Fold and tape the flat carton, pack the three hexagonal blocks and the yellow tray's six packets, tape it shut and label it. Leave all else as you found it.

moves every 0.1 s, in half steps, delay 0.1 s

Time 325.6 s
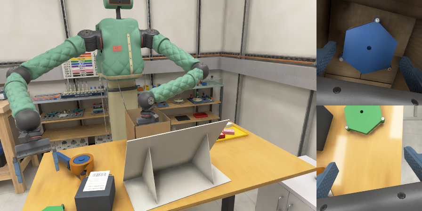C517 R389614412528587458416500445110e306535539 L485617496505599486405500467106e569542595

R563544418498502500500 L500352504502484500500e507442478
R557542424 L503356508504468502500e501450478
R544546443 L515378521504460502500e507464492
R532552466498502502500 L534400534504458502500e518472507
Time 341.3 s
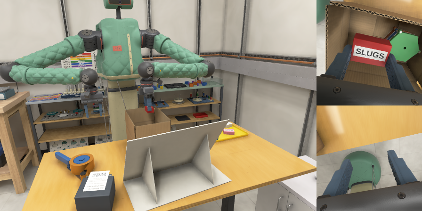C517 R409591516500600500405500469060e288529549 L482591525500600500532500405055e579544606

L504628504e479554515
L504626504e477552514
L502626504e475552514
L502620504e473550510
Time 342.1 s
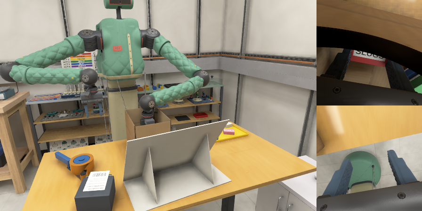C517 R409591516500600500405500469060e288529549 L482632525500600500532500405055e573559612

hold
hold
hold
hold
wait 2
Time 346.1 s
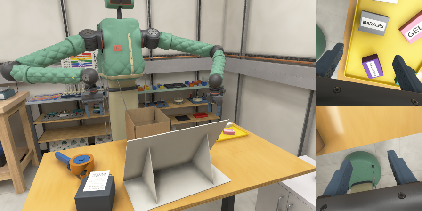C517 R410591517500600500405500469060e288529549 L588612570500600500536500407082e617519687

hold
hold
L498496502
hold
hold
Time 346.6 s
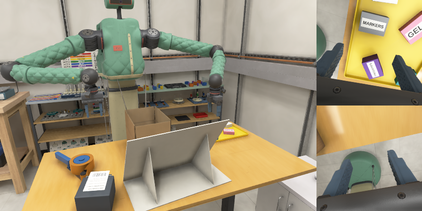C517 R410591517500600500405500469060e288529549 L588612570500600500536500407082e617519687

hold
hold
hold
L494496498
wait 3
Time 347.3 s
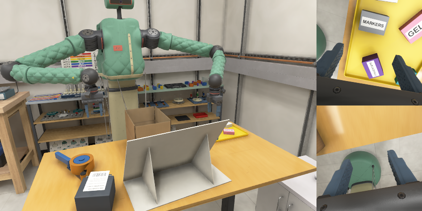C517 R410591517500600500405500469060e288529549 L587612569500600500536500407082e617519687

L517532509
L533568514
L533584514
L519574509
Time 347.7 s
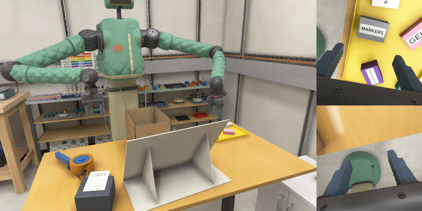C517 R410591517500600500405500469060e288529549 L591619571500600500536500407082e616521687

L506562506
L500544502
L498520500
L496504502
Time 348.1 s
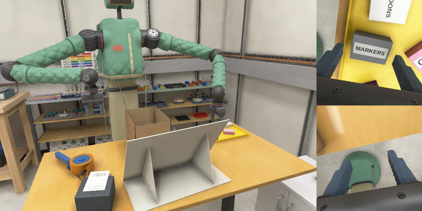C517 R410591517500600500405500469060e288529549 L594633571500600500536500407082e615526686

hold
L498496502500500500460
L498498502500500500460
L498498500500500500460
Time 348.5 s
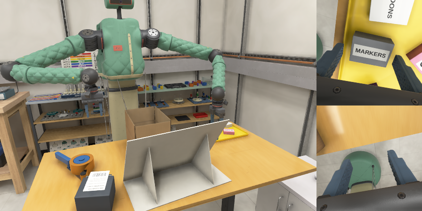C517 R410591517500600500405500469060e288529549 L594634571500600500536500407070e615527686

L498498500500500500460
L498496500500500500490
L498496502500500498490
L498496502500500498490
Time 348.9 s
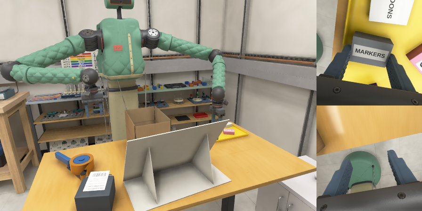C517 R410591517500600500405500469060e288529549 L594634571500600500536500407058e615527685

hold
hold
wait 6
L496444500
L490394499e510464505
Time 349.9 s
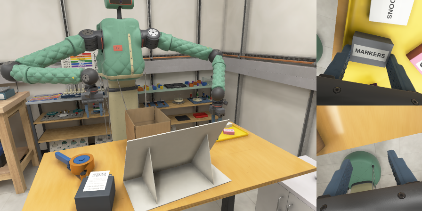C517 R410591517500600500405500469060e288529549 L593633572500600500536500407058e615527685

L469378488e510464495
L442398478e504486476
L413418463e499506454
L397434456500502502500
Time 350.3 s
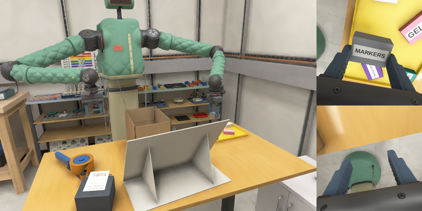C517 R409591517500600500405500469060e287529549 L583610567501600500536500407058e617520684

L389442451
L387444453
L383442453
L383442453e480526403
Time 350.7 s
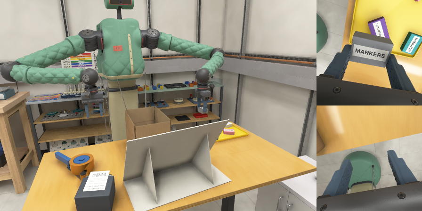C517 R410591516500600500405500469060e288529549 L560598557500600500535500406058e614525671

L385442453500502500500
L385442451
L385444453
L385444451e461520386
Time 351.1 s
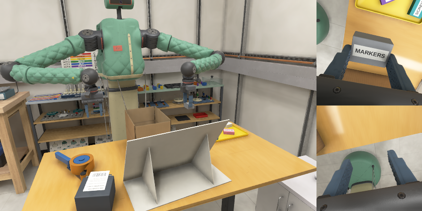C517 R409591516500600500405500469060e288529549 L536587548500600500534500406058e609530651

L385450453e454514383
L387454453500502500500
L383462451
L377470450
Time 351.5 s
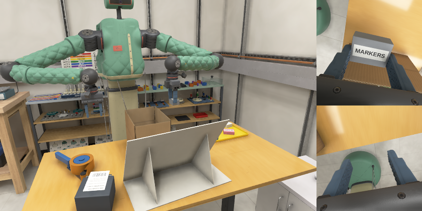C517 R409591516500600500405500469060e288529549 L516579539500600500533500406058e602532635

L377478450e424520383
L385490451e423518395
L401514460e428522414
L424542471498502500500
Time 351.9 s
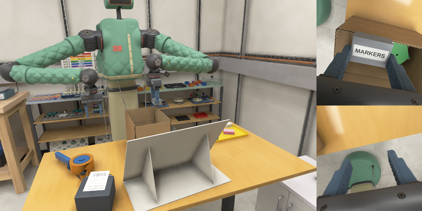C517 R409591516500600500405500469060e287529549 L491576528500600501533500406058e588536612

L457578485
L484606495
L498626502e479556513
L502632504e479552515
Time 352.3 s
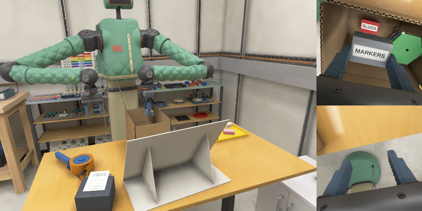C517 R409591516500600500405500469060e288529549 L482594525500600500532500405058e579544606

L502630502e477552515
L500624502e475552514
L500594504e478540507
L502558504
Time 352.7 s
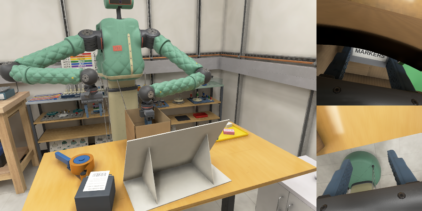C517 R409591516500600500405500469060e287529549 L482620525500600500533500405058e575554610

L502524502
L502508502500500500515
hold
L500496504
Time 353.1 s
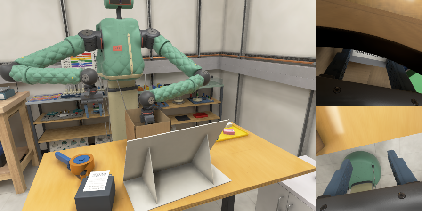C517 R409591516500600500405500469060e288529549 L482626525500600500532500405066e574557611

hold
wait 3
L502498502
L504498504
L504498504
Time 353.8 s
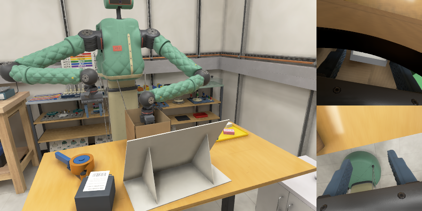C517 R409591516500600500405500469060e288529549 L482626525500600500533500405073e574557611

hold
hold
L500444502
L500392502e513460479
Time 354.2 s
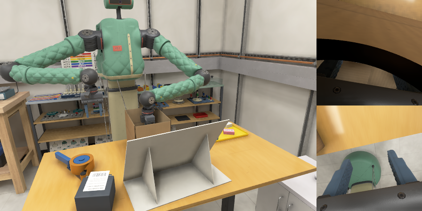C517 R409591516500600500405500469060e288529549 L483623525500600500533500405073e575557611

L502360500e516446475
L502364504e512448473
L502366504500506500500e510448473
L504366504500512500500e510444473
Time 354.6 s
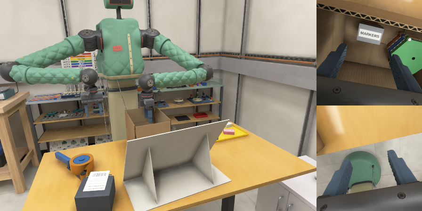C517 R409591516500600500405500469060e288529549 L483595525500600499531499405073e579545607

L518384507502514500500e517446485
L541412511502514500500
L573446519500514500500
L602474526500514500497
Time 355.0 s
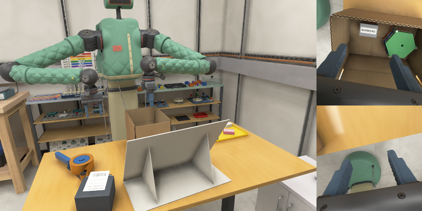C517 R409591516500600500405500469060e288529549 L490576527501600500521499402073e586535609

L620500532500514500497e563478578
L624512534500514500500e559478582
L624520532500514500500e554482585
L622528532502514500500e545486581
